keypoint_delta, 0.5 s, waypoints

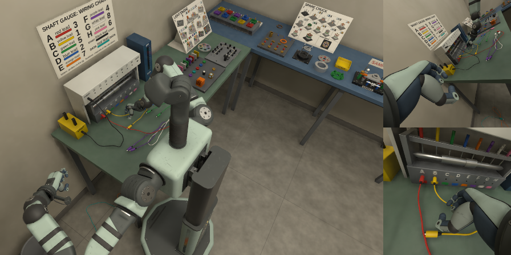R -294 1188 992, -42 83 -36, -48 13 87, 13, tips 14 21 90, 14 58 91, 5 36 63, -8 34 56. L -433 1006 474, 18 91 37, 21 33 -92, 14, tips 14 -21 90, 14 -58 92, 5 -37 62, -8 -34 56. Base. Camera 2106, 7 79 62, 100 -8 0

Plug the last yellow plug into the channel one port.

R529501495537510493512503485t500500500i500500500m500500500r500500500 L500500500499498504501501496t500500500i500500500m500500500r500500500 B500500500
